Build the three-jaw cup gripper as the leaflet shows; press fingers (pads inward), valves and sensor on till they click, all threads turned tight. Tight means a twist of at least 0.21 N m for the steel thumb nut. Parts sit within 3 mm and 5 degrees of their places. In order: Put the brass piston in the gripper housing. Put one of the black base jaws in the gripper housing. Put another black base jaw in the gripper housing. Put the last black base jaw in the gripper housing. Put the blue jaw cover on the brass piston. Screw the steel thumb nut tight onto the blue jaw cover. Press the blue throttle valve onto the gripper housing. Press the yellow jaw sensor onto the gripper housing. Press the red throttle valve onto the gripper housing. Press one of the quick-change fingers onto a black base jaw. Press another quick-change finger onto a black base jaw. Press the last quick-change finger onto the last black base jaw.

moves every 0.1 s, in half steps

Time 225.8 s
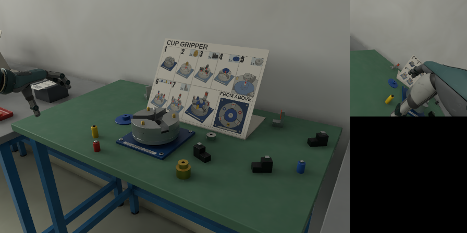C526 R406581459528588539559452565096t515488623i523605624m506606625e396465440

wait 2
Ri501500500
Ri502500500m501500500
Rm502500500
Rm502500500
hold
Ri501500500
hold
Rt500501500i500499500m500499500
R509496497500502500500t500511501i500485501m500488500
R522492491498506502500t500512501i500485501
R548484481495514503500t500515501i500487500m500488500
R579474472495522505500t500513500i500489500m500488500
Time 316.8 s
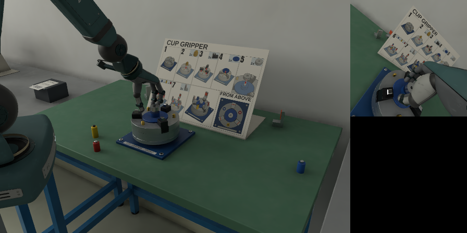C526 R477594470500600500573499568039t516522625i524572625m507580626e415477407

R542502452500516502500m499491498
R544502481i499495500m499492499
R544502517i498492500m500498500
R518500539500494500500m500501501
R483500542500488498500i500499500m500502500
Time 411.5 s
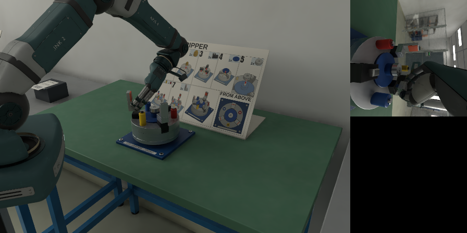C526 R467593472432573493497488401017t516531624i524563625m506562625e451509447

R500510500
R500510500
R500508500
hold
hold
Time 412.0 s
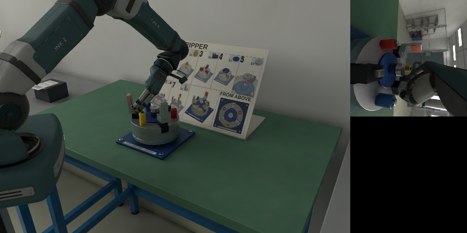C526 R467595472432573493497488401017t515531624i524563625m506562625e451510447

R498504500t502527490i497483494m499487494
R498506500t503532486i497481492m499485492
R498512500i497480492
R498516500t504533486m500484492
R498520500
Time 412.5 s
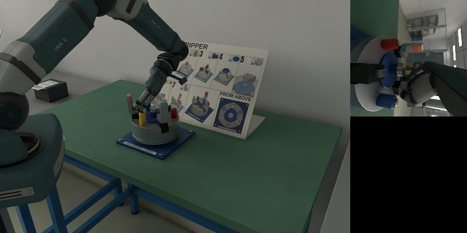C526 R467596472432573493497488401017t514531624i524563625m506562625e451510448

R498524500t505534485i497482494
R498524502
hold
R498514502
R498504502
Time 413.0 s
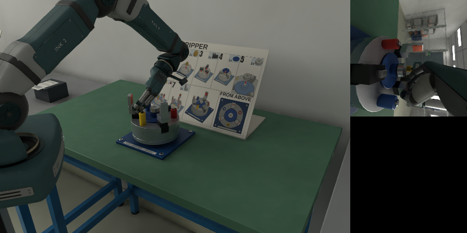C526 R467596472432573493497487401017t514532624i524563626m507563624e452511448

R498496500
R498492500
R498492500
hold
hold
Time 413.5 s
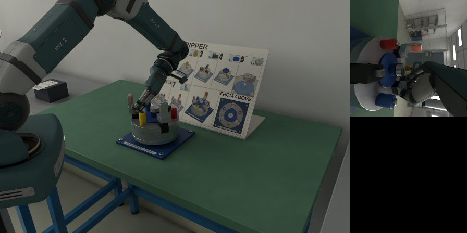C526 R467595472432573493497488401017t516532624i524564626m508563625e451510447

R498498500t501517494i498490497m498491496
Rt499500500i500499500m499500500
Rt500498500i500502500m500502500
Rt500496500i500504500m501505500
R500500498t500491500i499509499m501511500
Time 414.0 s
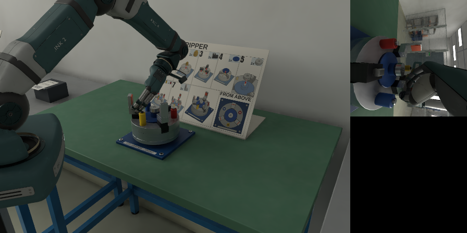C526 R467595472432573493497488401022t516529624i524567626m508565625e451510447

Rt499490500m500511500
Rt499494500i500504499m499505500
hold
R500492500i500498500m499498500
R500478500i500499500
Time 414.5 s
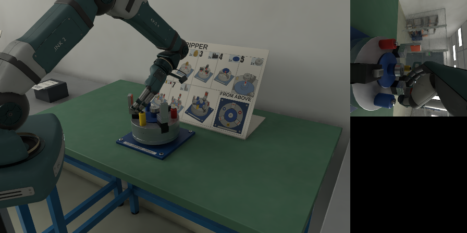C526 R467594472432573493497488401037t515521624i524573625m507573625e451510447

R500460500508496503500t500499500i500500501m499500500
R500442500519490507500i500501500
R499434506535480510500
R499434516554466515500
R499442530566452519500
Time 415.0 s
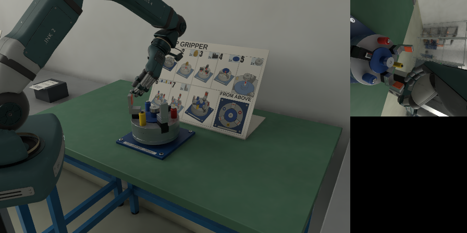C526 R466578475426567501516520403038t515520624i524573625m506573625e445500441

R497452542568442517500
R495462554564434515500
R494472562563428512500
R495482566559424510500
R497488570556420505500
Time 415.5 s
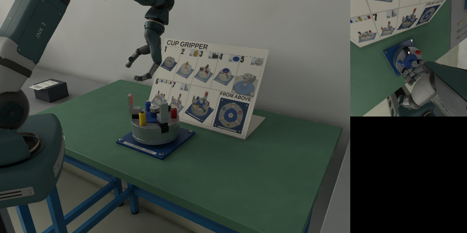C526 R464570490421560487559567455038t515520624i524573625m506573625e438493438

R496494574554418503500
R496498576551414498500
R494504576547412496500
R494508576544412491500
R494514576540412488500
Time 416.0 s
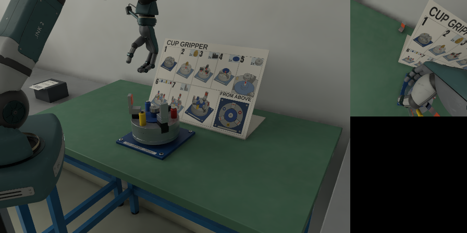C526 R463571510446574459563568539038t515520624i524573625m506573625e433493441

R495518578539410484500
R495522580538410480500
R497526581534412475500
R499532579533414471500
R501538581532414465500
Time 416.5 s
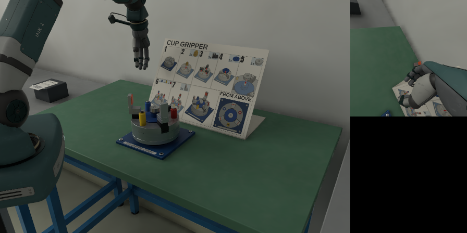C526 R465578531500592462518538591038t515520624i524573625m506573625e429495445

R507544582531416460500
R510552585527420456500
R520562588526424452500
R528570592525428447500
R534572591521438447500
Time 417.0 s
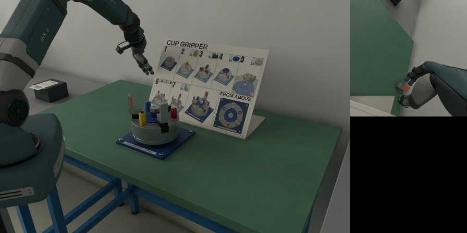C526 R472593555554584501464522591038t515520624i524573625m506573625e428502454

R535570585518450452500
R531560570514464462500
R526548553510476473500
R517532533507486483500
R510518516
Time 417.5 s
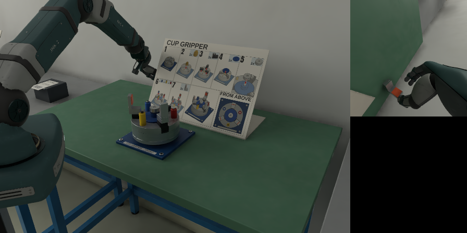C526 R480604571571566524449526582038t515520624i524573625m506573625e432516464

R503506505
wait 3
R500500500
hold
hold
R508506503
R515514507500500498500
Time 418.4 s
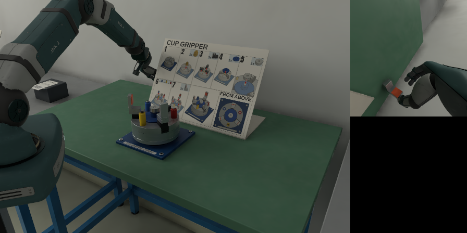C526 R481605571571566524449526582038t515520624i524573625m506573625e432518465

R527524510500502500500t500504500i500498500m500498500
R533528511500504500500t500502500
R531524509500504500500t500503500
R521518506t500503500i500496500m500496500
R512510504t500504500i500495500m500496500
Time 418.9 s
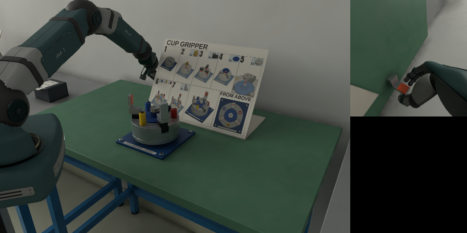C526 R488611574572566522451526583033t515523624i524571625m506571625e436526467

R506504501m500495500
R502500500t500503500i500495500m500495500
R500500500t500503500i500495500m500496500
R500502500i499500500m500495500
Rt500498500i500501500m500495500
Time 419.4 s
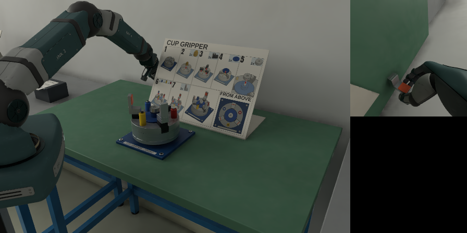C526 R488611574572566522451526583024t515526624i524566626m506564625e436527468

R500502498t499500500i500499500m501500500
Rt500505499i500496499m500499499
Rt501511498i500494499m500499499
Rt501509498
Rm500497499
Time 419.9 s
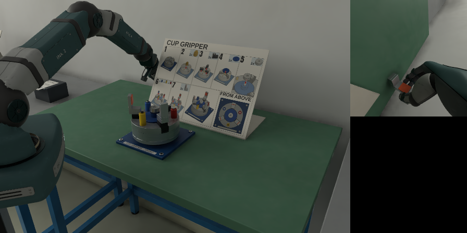C526 R488612574572566522451526583022t515527624i524565626m506563625e436527468

Ri499495499
R498494500
R496482501
R475474504502496500500t501508499
R442478509502492500500m500496498
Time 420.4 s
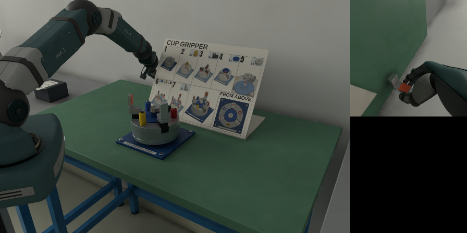C526 R486609574572566523450526583022t515527624i524565626m506563625e435525467

R419488515500488500500t501509498
R414498518500488500500i499494498
R428508517502490500500t501510497
R450516510502492500500
R473520506500496500500
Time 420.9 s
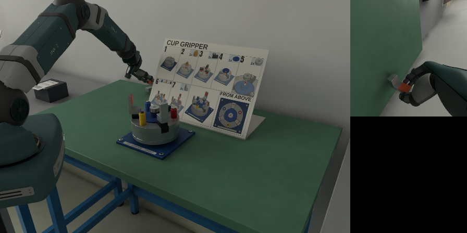C526 R468609578570565530443525578021t515528624i524565625m507563625e428522468

R489516502
hold
R500502500
hold
hold
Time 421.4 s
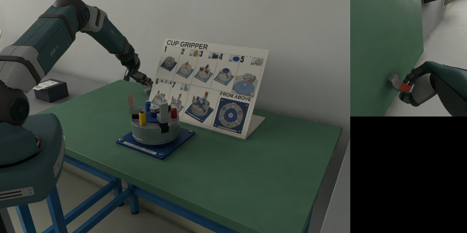C526 R466611579569566530442525578021t515528624i524565625m507563625e427523469

hold
hold
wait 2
Rt501505499i500497499m500498499
R500502498t500501500i500499500m500499500
Rt500498500i500502500m500502500
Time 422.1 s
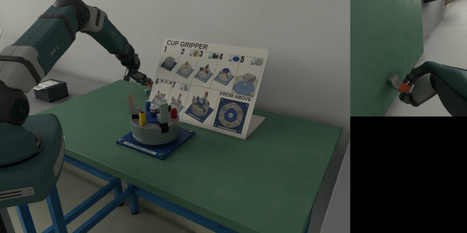C526 R466612579569566530442525578023t515527624i524565625m507563625e427523469

Rt500496500i500504500m500504500
Rt500490500i500511500m500513500
Rt500490500
Rt500495500m500508500
hold
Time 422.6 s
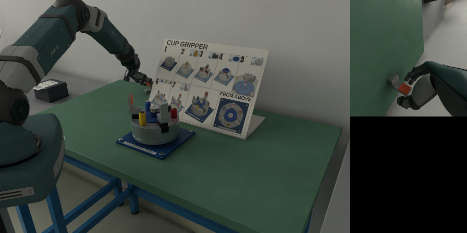C526 R466612579569566530442525578044t515518624i524576626m507576625e427523469

hold
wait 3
R500484500
R500470500502502502500t500497500i500502500m500503500
R500466500504514513500
R502470502506528527500
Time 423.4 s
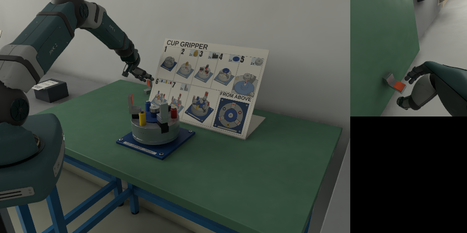C526 R466606579567569527446520582048t515516624i524578626m507579625e427521468

R506476503509544544500
R508482501513558557500
R510486500514566561500
R513490496514568563500
R513492494516568561500
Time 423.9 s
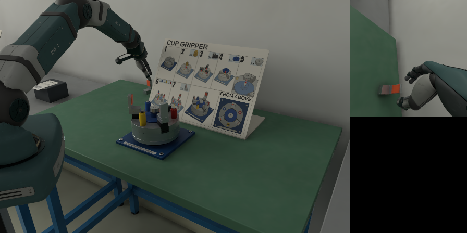C526 R468603578532594509495492600049t515515624i524578626m507579625e430521467

R514496490516570561500
R514498488516570561500
R515500484517570559500
R513502482518566554500
R511504482515558547500
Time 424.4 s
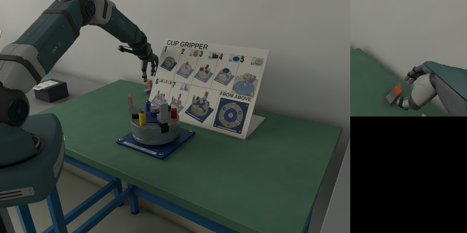C526 R469604575491598516553491584049t515515624i524578626m507579625e433519465

R510504485512546536500
R508506487508532526500
R506502491504518515500
R503500494501508506500
hold
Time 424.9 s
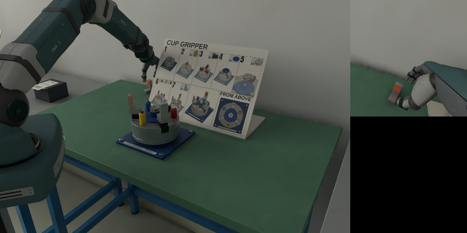C526 R470604573476593527574500567049t515515624i524578626m507579625e434517464

R500500500
R500500500500500500500
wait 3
R496512501
R491528503t500501500i500499500
R486544510500498500500t500503500i499498500m500499500
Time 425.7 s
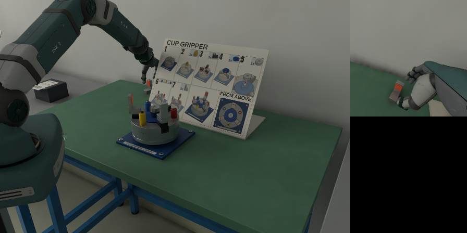C526 R469607573475593527574500567049t515515624i524578626m507579625e434519464

R486554514i500498500m500497500
R486552514500498500500t500503500m500499500
R488540510502498500500t500504500i500495500m500496500
R493524507t500504500i500494500m500495500
R497510504t500504500
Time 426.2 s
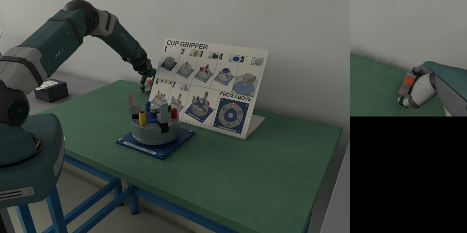C526 R466618576475593527573500568041t515519624i524574626m507576625e434526468

R500504502t500503500i500494500m500495500
R500502500t500503500i500494500m500495500
Rt500499500i500499500m500495500
R500502498t500501500i500498499m499500500
Rt500503499i499497499
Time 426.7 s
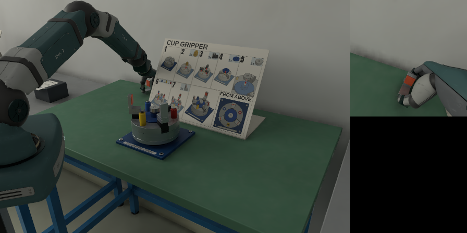C526 R466619576475593527573500568034t515520624i524569626m507570625e434527469

R500502500498498500500m500501500
R500500500496494497500i499498500m500499500
R498500502495490493500i500498500
R498500502490482488500
R497500504484472483500
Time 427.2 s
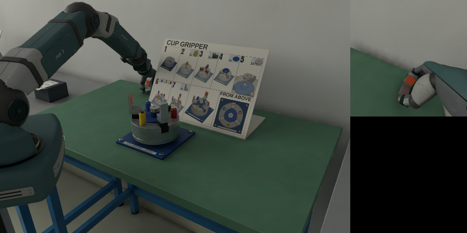C526 R466619576478595521568500574034t515521624i524569626m506570625e434528469

R497500506482464477500
R495500505480458472500
R493500503482454471500
R494502501487454469500
R496502501490458472500
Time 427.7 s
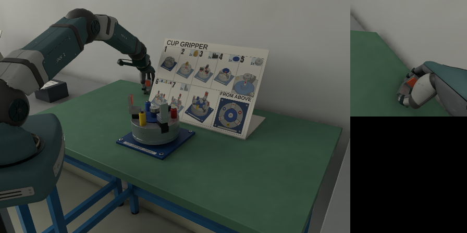C526 R466619577499600501535500594034t515521624i524569626m506570626e433532471

R496502501494466477500
R496502501495474481500
R496502499496480487500
R498500500499490492500
R500500500501496496500
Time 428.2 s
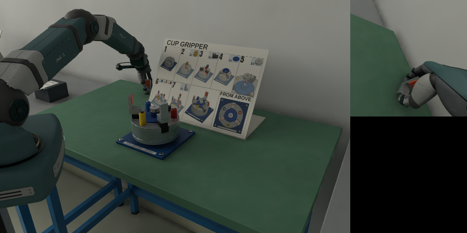C526 R465619577514599498514500599034t515521624i524569626m506570626e432532472

R500500500
hold
hold
Rt501508499i499495498m500497498
R500498500t502517497i499490498m500493497
R500486500t502526493i498486496m500489496
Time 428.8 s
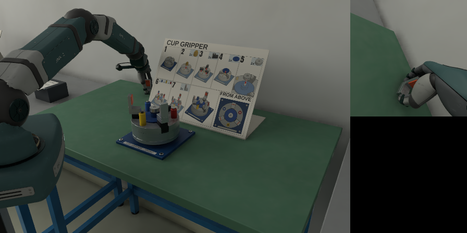C526 R465619577515599498513500599031t515523624i524569625m506569625e432532471

R499468496
R497442479t502525493i498485496m499489496
R495422457500502500500t503525493
R496412426500504500500
R498416400500506502500
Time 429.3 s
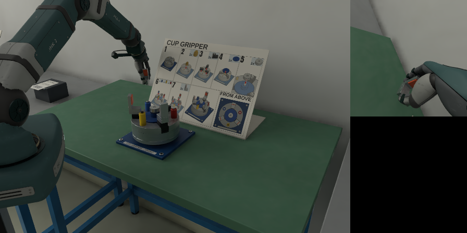C526 R464602566515599499515499599031t514523624i524568626m506569624e430515464

R505428385498508502500
R512438378498510502500
R517448373498512502500
R523456370498514502500
R531464369498516502500
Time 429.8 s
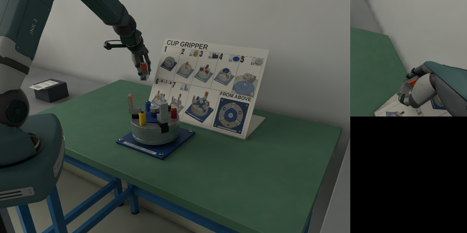C526 R468588533514599498525499597031t514523624i524568626m506569624e426490440

R540470369498518502500
R546476368498520502500
R552484369498522500500
R559492374500526500500
R564502379498528502500
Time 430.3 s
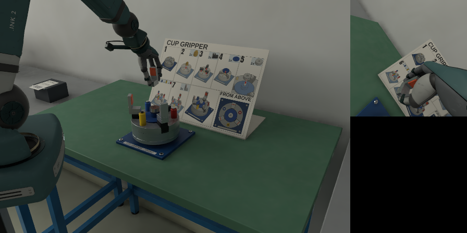C526 R480583501513599496544498590031t514523624i524568626m506569624e422480419

R562512393498526502500
R555522412498520500500
R542528442498514500500
R526530468498508500500
R515524484
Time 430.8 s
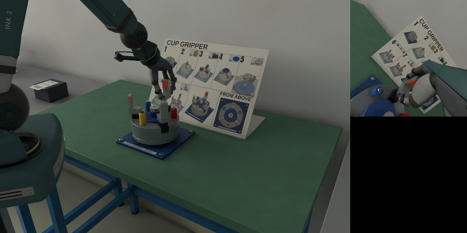C526 R489590485511599493556499583031t514523624i524568626m506569624e424479414

R508514491
R503506496
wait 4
R500500500
hold
hold
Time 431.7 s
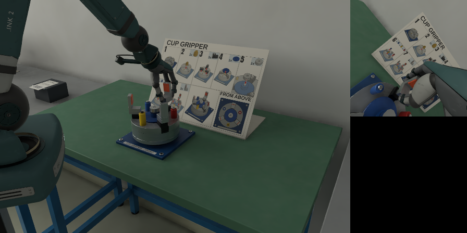C526 R490591484512599493556499583031t514523624i524568626m506569624e425479415

Rt504526492m500490497
hold
R500500500502502500500
R500502500502504502500
R500506498503506505500
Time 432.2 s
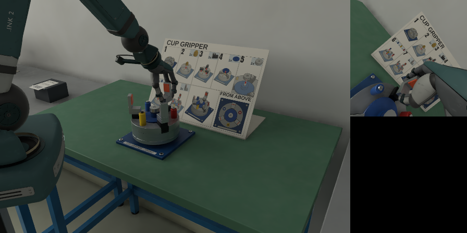C526 R490591484510599494557499582030t515523624i524568626m506569625e425479415

R500508500
R500510500
R500510500500500500500
R500510498
R500510498
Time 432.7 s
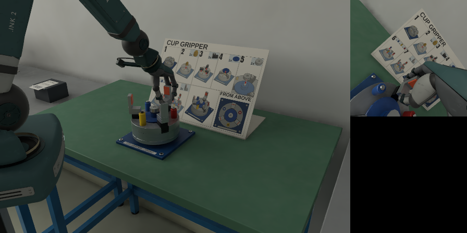C526 R490594484509599494559499581030t515523624i524568626m506569625e427480416

R500510500
hold
hold
hold
R500504500t504530490i497483494m500487495
R500506500t505535487i497480493m499485494
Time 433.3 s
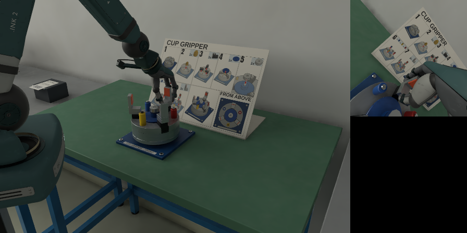C526 R490595484510599494559499581030t515523624i524568626m506569625e427480417

R502512502t505536486m499484494
R502518502i498480493
R502524502
R502530502
hold
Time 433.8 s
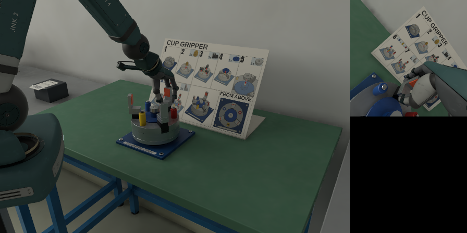C526 R490596485510599495559498581030t515522624i524566624m506567624e429481418

hold
R498512500
R498502498
R498494498
R496490497
